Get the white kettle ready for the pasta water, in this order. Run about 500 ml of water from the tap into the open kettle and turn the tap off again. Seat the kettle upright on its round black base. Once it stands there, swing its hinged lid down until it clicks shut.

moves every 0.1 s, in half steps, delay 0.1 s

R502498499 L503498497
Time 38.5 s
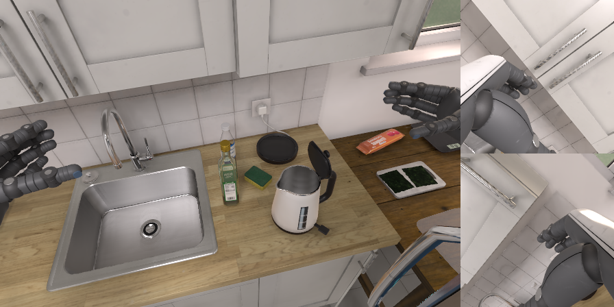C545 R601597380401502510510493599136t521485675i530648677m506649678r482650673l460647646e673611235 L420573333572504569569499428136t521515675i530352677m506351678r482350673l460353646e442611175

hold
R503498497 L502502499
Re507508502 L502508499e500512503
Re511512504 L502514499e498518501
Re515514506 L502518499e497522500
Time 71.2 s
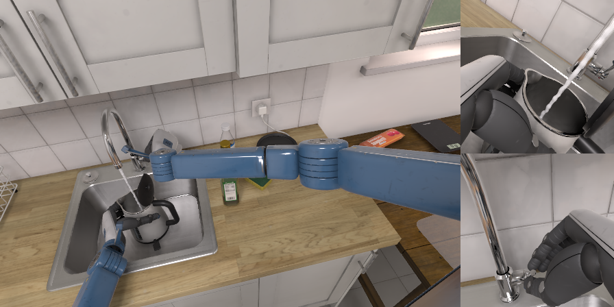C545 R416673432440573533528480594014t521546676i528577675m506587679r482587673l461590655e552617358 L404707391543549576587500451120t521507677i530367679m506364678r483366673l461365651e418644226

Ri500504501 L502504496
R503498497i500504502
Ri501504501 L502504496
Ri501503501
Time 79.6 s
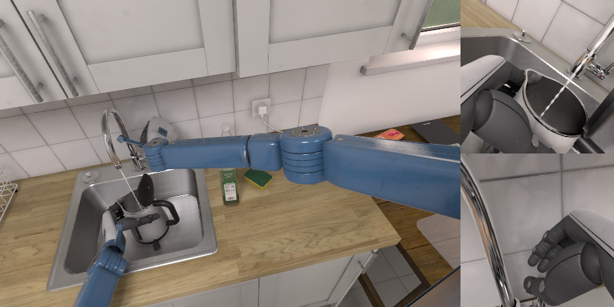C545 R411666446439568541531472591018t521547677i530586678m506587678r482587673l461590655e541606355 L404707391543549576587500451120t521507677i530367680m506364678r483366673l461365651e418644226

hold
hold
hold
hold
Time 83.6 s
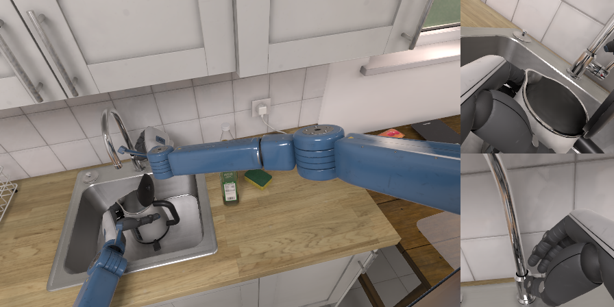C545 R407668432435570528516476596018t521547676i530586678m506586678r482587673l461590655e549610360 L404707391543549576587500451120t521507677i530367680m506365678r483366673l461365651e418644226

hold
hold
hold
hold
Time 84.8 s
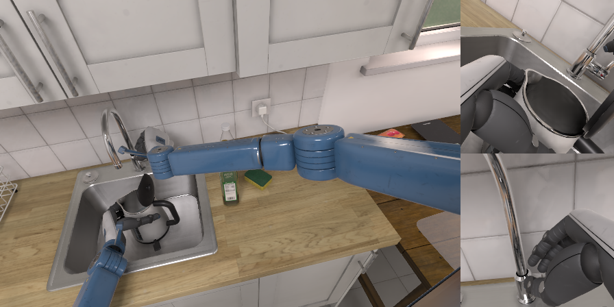C545 R407668432435570528516476596018t521547676i530586678m506586678r482587673l461590655e549610360 L404707391543549576587500451120t521507677i530367680m506365678r483366673l461365651e418644226

hold
Rm500516504
Rm499516505
hold
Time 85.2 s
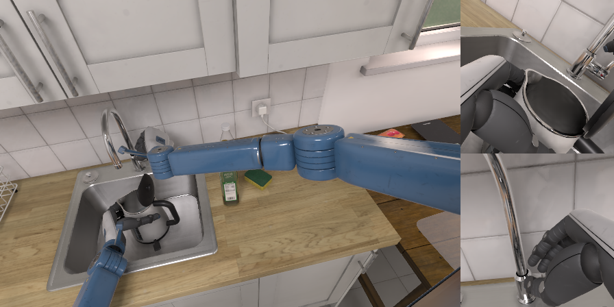C545 R407668432435570528516476596018t521547676i530586678m506586678r482587673l461590655e549610360 L404707391543549576587500451120t521507677i530367680m506365678r483366673l461365651e418644226

hold
hold
Re490508490
R504496512m500515504e492522481
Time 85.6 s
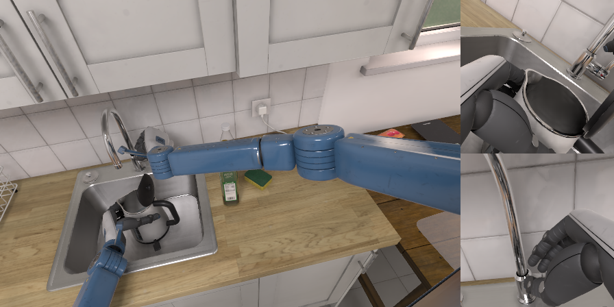C545 R407668431435570528516476596018t521547676i530586678m505587678r482587673l461590655e549610360 L404707391543549576587500451120t521507677i530367680m506365678r483366673l461365651e418644226

Rm500515504e491530476
R504496512m500515504e491530473
Re489528473
R504496512e487526472 Lt503465503
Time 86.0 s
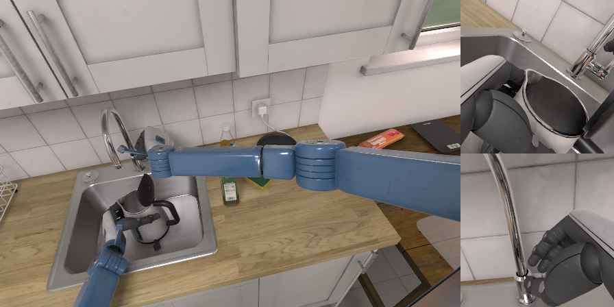C545 R407669431435571528515477596018t521547676i530586678m505586678r482587673l461590655e550617356 L404707391543549576587500451120t521507677i530367680m506365678r483366673l461365651e418644226

R504496512e486526470
R504494512m500516504e483522470
Re483520470
R504494512e482516471
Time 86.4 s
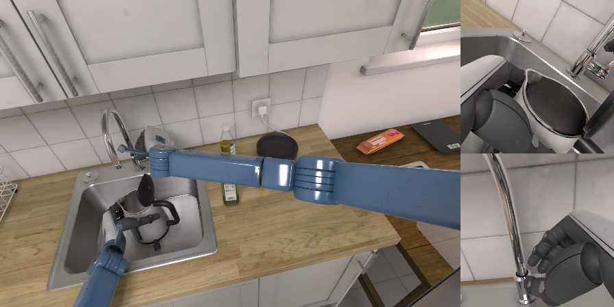C545 R407669431435571527515477596017t521547676i530586678m506585678r482587673l461590655e549624350 L404707391543549576587500451120t521508677i530368680m506365678r483367673l461365651e418644226

R504494512e481514469
Rm500518504e478512469
R504494512503500500500e478510469
R504494512e476506470
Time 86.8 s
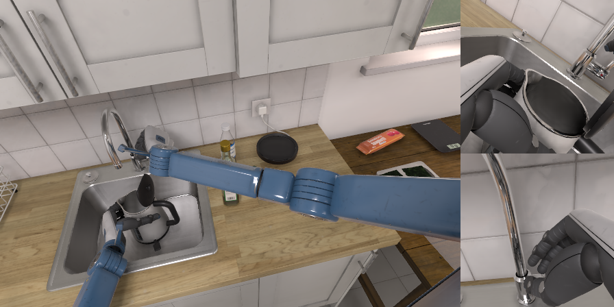C545 R407669431435571527515477596017t521547676i530586678m506584677r482587673l461590655e547629343 L404707391543549576587500451120t521508677i530368680m506365678r483367673l461365651e418644226

Rm500519504e482498481
Rm500520505
Rm500520505
Rm500521505
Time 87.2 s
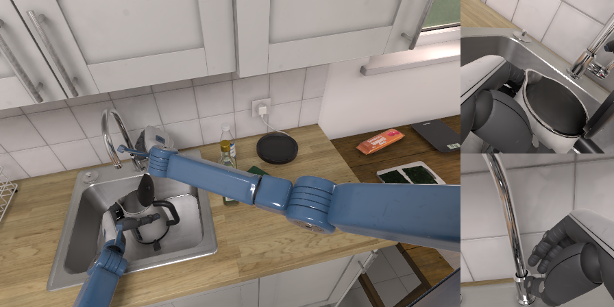C545 R407669431435571528516477596017t521547676i530586678m506584677r482587673l461590655e544632338 L404707391543549576587500451120t521508677i530368680m506365678r483367673l461365651e418644226

hold
Rm500522505
R506492513
Rm500523505
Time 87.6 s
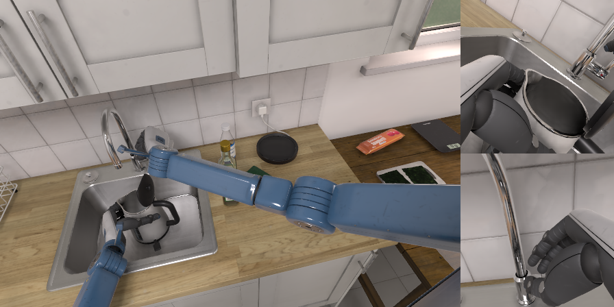C545 R407669431435571528516477596017t521547676i530586678m506584677r482587673l461590655e544632338 L404707391543549576587500451120t521508677i530368680m506365678r483367673l461365651e418644226

hold
Rm500523506
Rm500524506
hold
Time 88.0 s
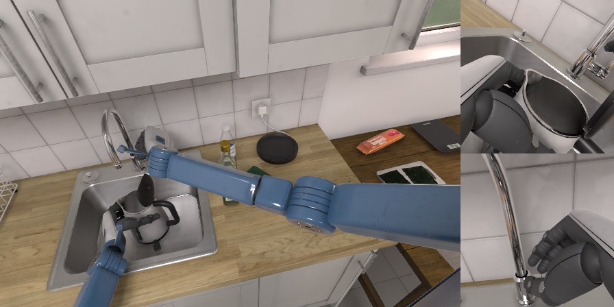C545 R407669431435571528516477596017t521547676i530586678m506584677r482587673l461590655e544632338 L404707391543549576587500451120t521508677i530368680m506365678r483367673l461365651e418644226

hold
Rm499524505
R506492513m499525505
Rm499525506
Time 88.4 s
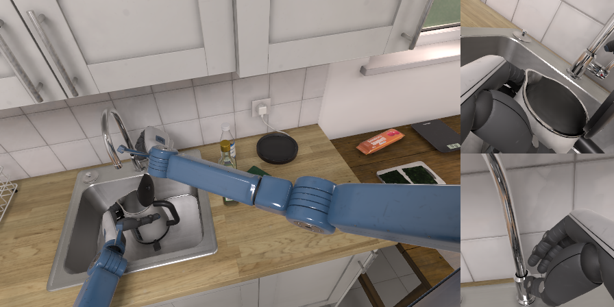C545 R407669431435571528516477596017t521547676i530586678m506585677r482587673l461590655e544632338 L404707391543549576587500451120t521508677i530368680m506365678r483367673l461365651e418644226

hold
hold
hold
R507490512i500499500m500513504r500498500l500499500 L502500499t502471503i498512501m500508500r500505501l500501501
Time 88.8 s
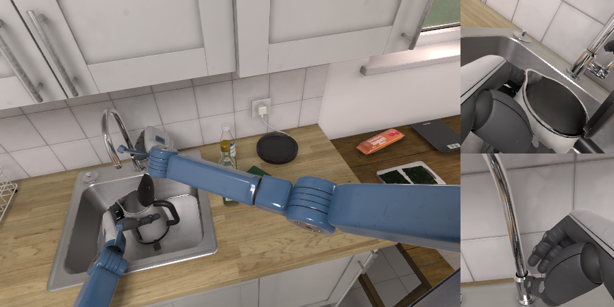C545 R407669431435571528516477596018t521547676i530586678m506586678r482587673l461590655e544632338 L404707391543549576587500451120t521508677i530368680m506365678r483367673l461365651e418644226

R508484509t500503500i500496500m500499501r500495500l500495500e502486519 L502500499497500497500t501489502i499505500m500503500r500502500l500500501
R507476502m500496500r500495500e510484525 Lt501500500i500499500m500499500r500499500
R508468491t500503500i500496500m500495499r500495500l500495500e515486529 L502500499t501500500l500499499
R511458478500496500500t500503500i500496500m500494499r500495500l500495500e521492529 Ll500497499
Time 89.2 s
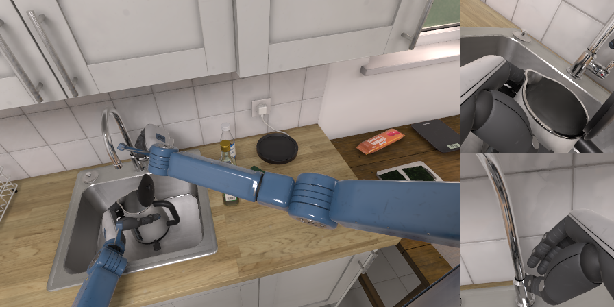C545 R408666432435571529516476596012t521550676i530583678m506582678r482582673l461585655e546632340 L404707391543549576587499451124t521511676i530367679m506365678r483366673l461367653e418643226

R516448472500496503500t500503500i500495500m500495500r500495500l500495500e530494535 L503498497t501499501i500499500m500498500r500498500l500496498
R528432467502494509500t500503500i500495500m500496500r500495500l500495500e553492553 Lt501500500i500497500m500497500r500497500l499494497
R542422469504490512500t500503500i500495500m500496500r500496500l500496500e569504550 Lt501504499i500493500m500492500r500491500l499493497
R551414471504488515500t500503500i500496500e573518536 Lt500508497i500487498m500486499r500486498l499491496
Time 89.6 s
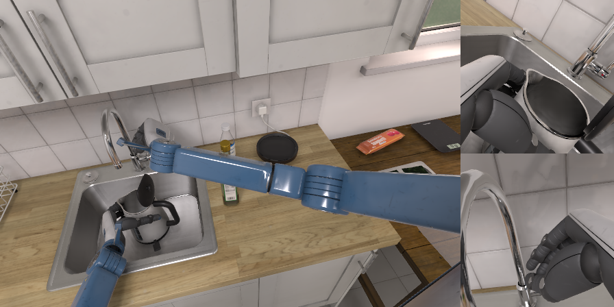C545 R412654426432567528515475596002t522553676i530577678m506576678r482576673l461579655e555632348 L404707391544549575587498451131t522515675i530364680m506362678r483363674l462366652e417643226

R555412473503486516500t500504500e573522526 Lt501512494i500485495m500485497r500484496l499490495
R557410472504486517500t500504500e573518523 Lt500509494i500488495m500489496r500488496l499491495
R559410471505484519500t500504500e573514523 Lt500503497i500491495l499491495
R565414469504484520500t500503499i499497499m500499500e577514523 L503498497t499498501i500492496l500491495
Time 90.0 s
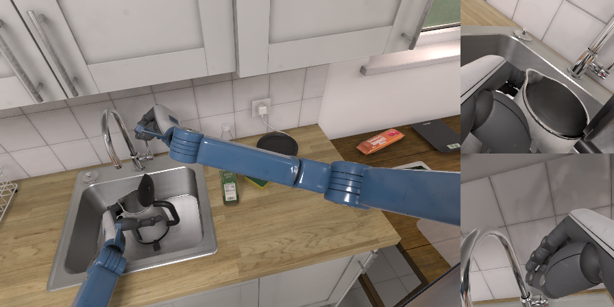C545 R422635419422558524509473596000t522557676i530574678m506573678r482574673l461577655e572637354 L404708391544549575587498451136t522525670i530351677m506345675r482345670l461355647e417642226

R571420471502484519500t501515494i499490496m500496498e580512523 L503498497500496500500
R575424473502482519500t502519492i499488495m501495497e587508522 L503496497498494501500l500496497
R581430473501480520500t501510496i499492497m500498499e593504520 L506498498498492501500
R588436472498480520500t500501500i500497499m500501501e602502518 L507498499501488502500
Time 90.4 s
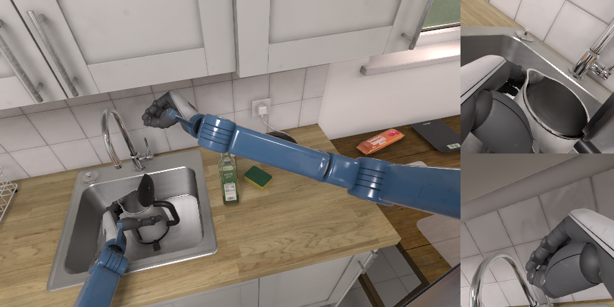C545 R436618413413546515502472596000t521561675i530574678m506571676r482574673l461577655e590640359 L404707391541550576588498453136t521523671i530345673m506344674r482344669l460347642e418644225

R594444470499478518500t500499500i500498499e606498517 L510500500500486500500
R600454474499480518500i500498500e612496512 L509498498498482501500
R603462478498482517500 L507496499500480503500
R606474481497484515500 L509500498500478500500e556544509
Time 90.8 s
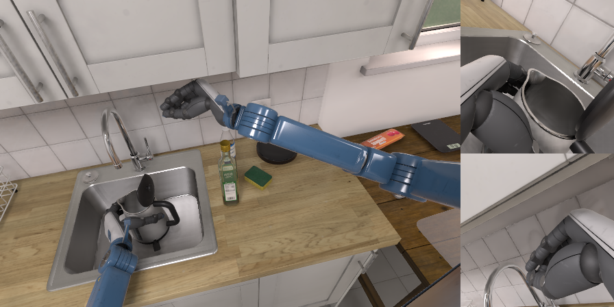C545 R455607407406534503493473596000t521558676i530574678m506572677r482574673l461577655e613640362 L405708391532551580593499463136t521523671i530345673m506344674r482344669l460346641e425650224

R610480486496486514500i500498499 L507500499500478500500
R612490492496490514500e620488486 L508498501501478502500
R611496495494492512500 L510500500500478500500
R611504498494494512500 L510500500498478501500
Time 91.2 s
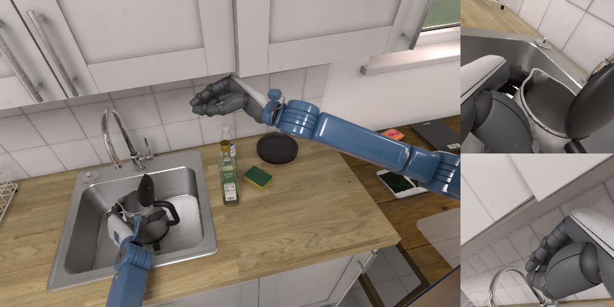C545 R478603404403525495488474596000t521557676i530573678m506572677r482574673l461577655e638639360 L405708391519551584598499479136t521523671i530345673m506344674r483344669l460346641e437659224

R610506499496496511500 L508498501500478503500
R611510501496496508500t501502500i499498499e611474462 L508498501500480500500
R611508503498498507500e611464462 L507500499500484500500
R609508505500500503500e604460460 L503498500501486502500
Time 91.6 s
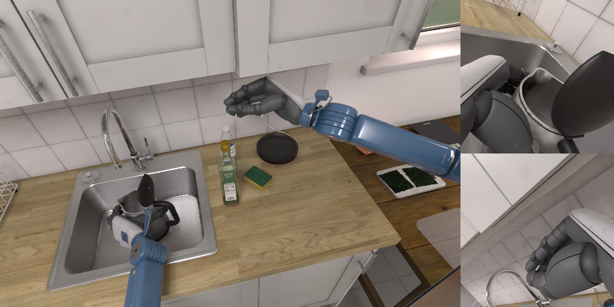C545 R501605404402519492488477597000t521557676i530573678m506572677r482574673l461577655e662636352 L406708392506552585600499493136t521523671i530345673m506344674r482344669l460346641e449666227

R607510506502502499500e600456458 L503500500500490500500
R607510509503504495500 L503498500500494500500
R606510510508506491500 L502498499500496500500
R602510512510508487500
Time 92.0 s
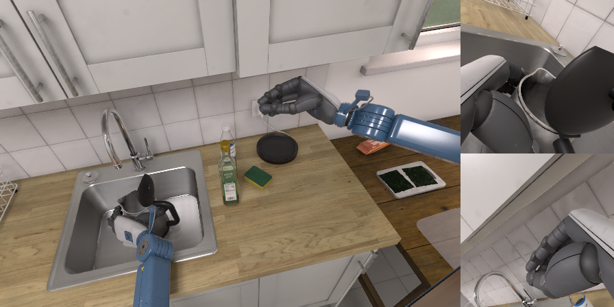C545 R525607407402521495490475596000t521558676i530574678m506572677r482574673l461577655e685627342 L406708392501552585600500499136t521523671i530345673m506344674r482344669l460346641e454668230

R602510515512508483500
R595508516513510482500
R588508517513510482500e562432468
R579508516512510480500
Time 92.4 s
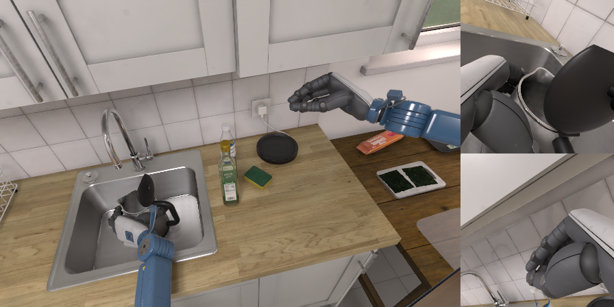C545 R546610411406533504493468594000t521558676i530574678m506572677r482574673l461577655e702613332 L406708392500552585600500500136t521523671i530345673m506344674r482344669l460346641e455668230

R574506515514510479500
R570506513514512479500
R568506514515512477500e529464469
R567506516517512476500e521484465
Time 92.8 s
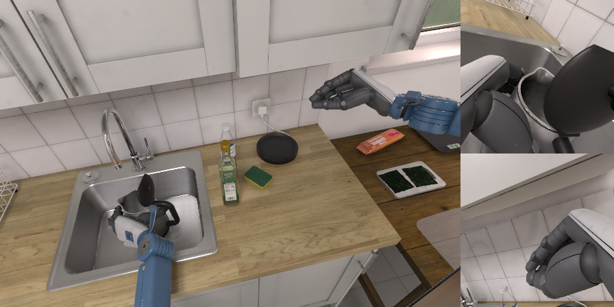C545 R562613416413546516495460591000t521558676i530574678m506572677r482574673l461577655e713600325 L406708392500552585600499500136t521523671i530345673m506344674r482344669l460346641e455668230

R568506517517514476500e518490465
R571508518517514473500e520482468 L499498498500498500500
R572508519519514469500e519478472
R570508520519516469500e516482475
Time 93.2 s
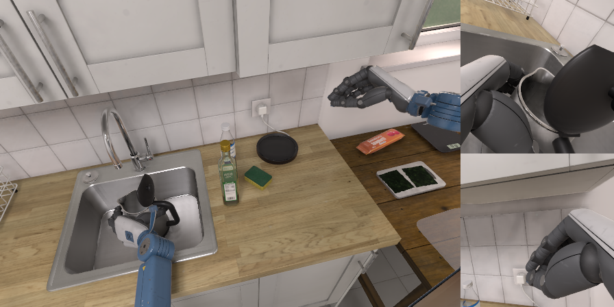C545 R578616421425558530495449586000t521558676i530574678m506572677r482574673l461577655e718596316 L406708392500552585600500500136t521523671i530345673m506344674r482344669l460346641e455668230

R569508522519516472500e513488474
R568508520519516472500e510494474
R569508519520516471500e507496477
R569510519519516469500e507502477
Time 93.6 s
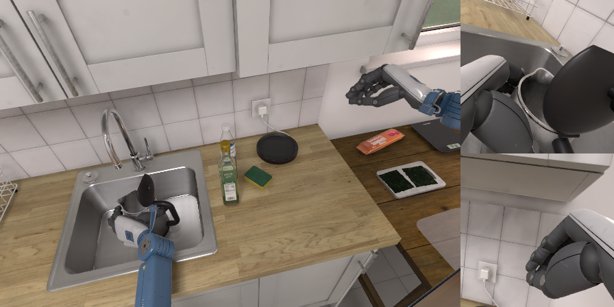C545 R594618427442567546493439579000t521558676i530574678m506572677r482574673l461577655e721594309 L406708392500552585600500501136t521523671i530345673m506344674r482344669l460346641e455668230

R568510520519516469500e504508479
R567510523519516472500e502510480
R563510521517514473500
R555510514516512475500
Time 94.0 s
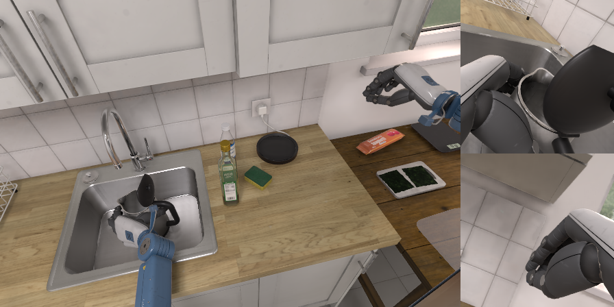C545 R610621433463570561488431571000t521558676i530574678m506572677r482574673l461577655e723596303 L406708392500552585600500501136t521523671i530345673m506344674r482344669l460346641e455668230

R543506512512510480500
R526502507508508488500
R514500502505504493500
hold
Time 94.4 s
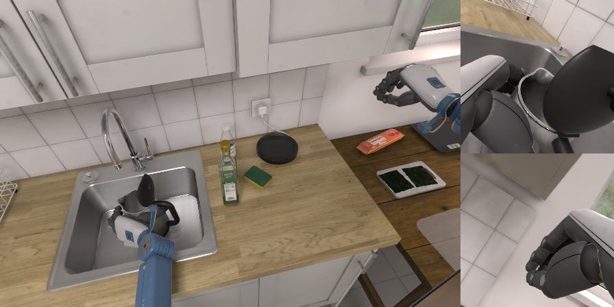C545 R619623436476568569483427566000t521558676i530574678m506572677r482574673l461577655e723598299 L406708392500552585600500501136t521523671i530345673m506344674r482344669l460346641e455668230

R500498497
hold
hold
hold
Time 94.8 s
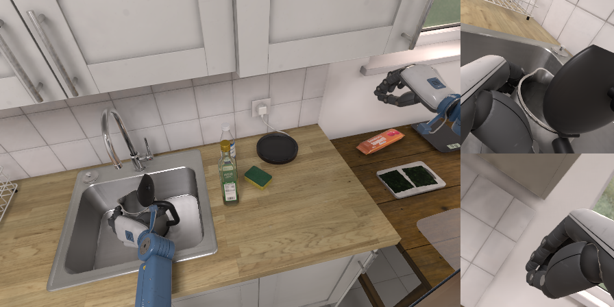C545 R619623436476568569482427566000t521558676i530574678m506572677r482574673l461577655e723599299 L406708392500552585600500501136t521523671i530345673m506344674r482344669l460346641e455668230

hold
R496496495
hold
R496496495
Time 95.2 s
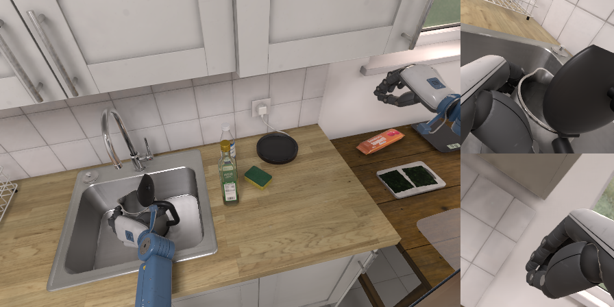C545 R619623436476568569482427566000t521558676i530574678m506572677r482574673l461577655e723599299 L406708392500552585600500501136t521523671i530345673m506344674r482344669l460346641e455668230

hold
hold
L500498500500502500500t500498501i500502501m500502501r500502501l500502501
L500498503t500495503i500505503m500506503r500505503l500505503
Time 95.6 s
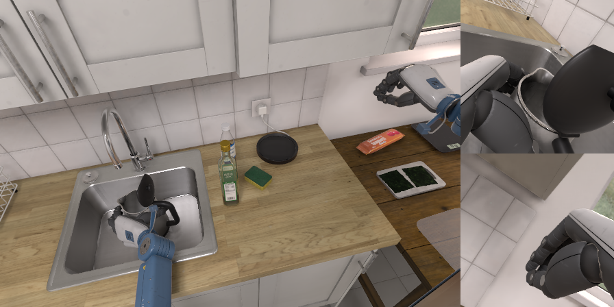C545 R618623436476568569482427566000t521558676i530574678m506572677r482574673l461577655e722599299 L406708392500552585600500500136t521523671i530345673m506344674r482344669l460346641e455668230

L498498507500502503500t500492504i500508504m500509503r500508503l500507505
L499498506500502503500t500490504i500510503m500510502r500510502l500508505
L500498503500502500500t500489503i500511502m500510501r500510501l500508505
Lt500489501i500497499m500510500r500510500l500507504
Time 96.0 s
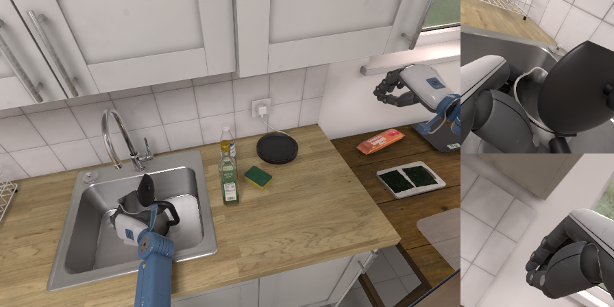C545 R618623436476568569482427566000t521558676i530574678m506572677r482574673l461577655e722599299 L406708394501552585600501499136t521514676i530355678m506355678r483354672l460355647e455668232

Lt500497500m500510500r500510500
Lt501496501i500506501m500502500r500501500l501504502
Lt501480504i500519504m500505501r500504501
L502498496t501462504i499525504m500508501r500505501l500502501
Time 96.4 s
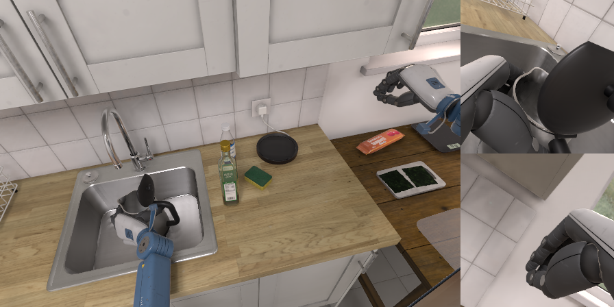C545 R618623436476568569482427566000t521558676i530574678m506572677r482574673l461577655e722599299 L406708394501552585600501498127t521507677i530358678m506360678r482361672l461362650e454668232

Lt501459502i499520502m500512500r500507501
Lm500513500
Lt500463502r500508501
hold
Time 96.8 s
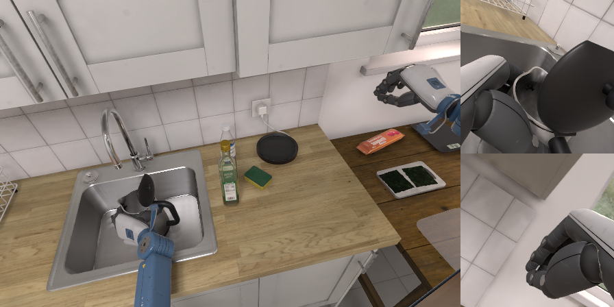C545 R619623436476568569482427566000t521558676i530574678m506572677r482574673l461577655e723599299 L406708394501553585600501498119t522502678i529364679m506360678r482360672l460363651e455668232

hold
hold
hold
hold
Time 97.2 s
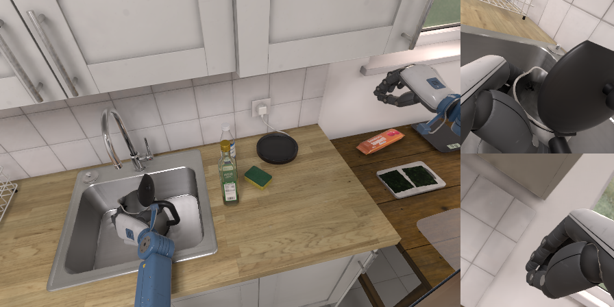C545 R619623436476568569482427566000t521558676i530574678m506572677r482574673l461577655e723599299 L406708394501553585600501498119t522502678i529364679m506360678r482360672l460363651e455668232

hold
L497496497t498464502r501508501
L497492497
L497482497
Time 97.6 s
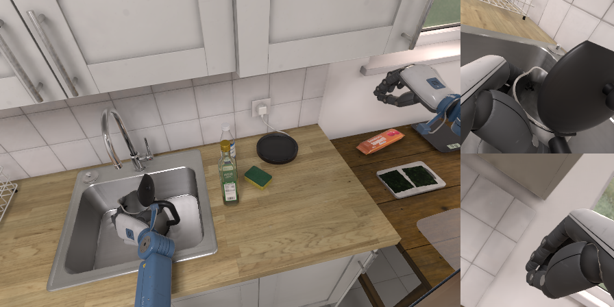C545 R619623436476568569482427566000t521558676i530574678m506572677r482574673l461577655e722599299 L406708394501553585600501499119t521502678i529364679m505360678r482361672l460363651e455668232

L497472497e483492498
L497468497
L499468498
L502470496t507464502i501516502
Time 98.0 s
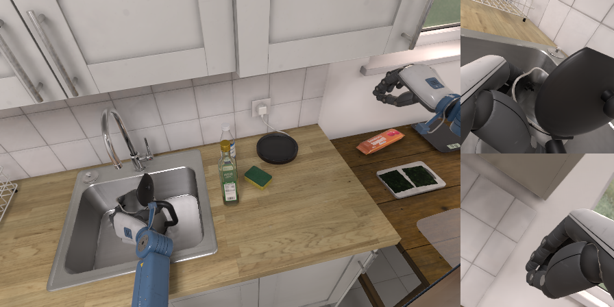C545 R618623436476568569482427566000t521558676i530574678m506572677r482574673l461577655e722599299 L406705394501553585600501499119t515502677i529364679m505359678r482359672l460363651e453667231

R502498496
hold
Lt507464502m501514500
L499492496
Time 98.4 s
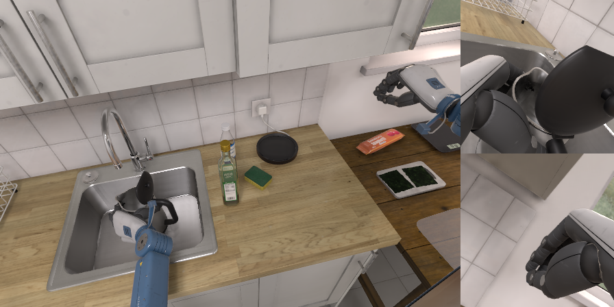C545 R619623436476568569482427566000t521558676i530574678m506572677r482574673l461577655e722599299 L406703394501552585600501499119t517502678i529364679m505359678r482359672l460363651e452667231

L499492496500500497500
L501492494501500494500
L502490496501498492500
L502488496501498489500t507464502i500516502r500509501
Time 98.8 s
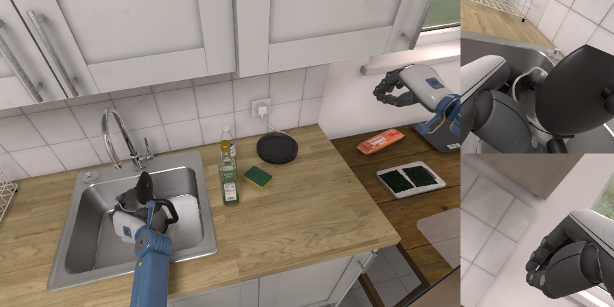C545 R618623436476568569482427566000t521558676i530574678m506572677r482574673l461577655e722599299 L406703394502552586600499499119t518502678i529364679m505359678r482360672l460363651e452667230

L505484496500500484500
L506480495496500480500
L506478495496500475500t504463502i500518502m501511501r501507501e468484505
Re500492513 L505480493497500474500e467484504
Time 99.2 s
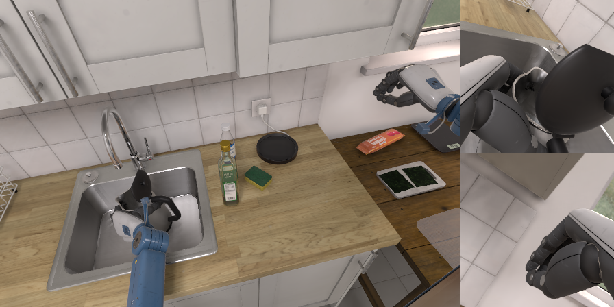C545 R618623436476568569482427566000t521558676i530574678m506572677r482574673l461577655e722599299 L408702394507551586599487500119t518502678i529364679m505359678r482360672l460363651e451666231

L505482493497502474500e468482505
L508480494497502474500e469482507
L505480493496502473500e468482508
L505486493496502473500e469484509
